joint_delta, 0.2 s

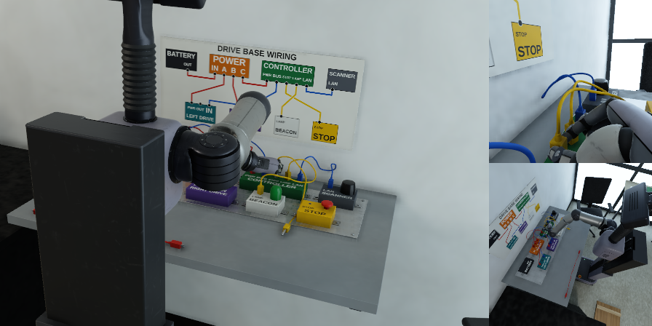R joints 102 0 26 69 -117 -69 -166, 668 -135 71, 79 -7 -61, 0 -99 12, 2, tips 16 29 103, 14 50 105, 6 38 52, -8 36 47. Torso joints 775. Base. Camera -854 -519 735, 88 28 -38, 33 -94 5

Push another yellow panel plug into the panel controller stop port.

R471492498475498507500498t501526488i505472485m500500500r500500500 B500500500
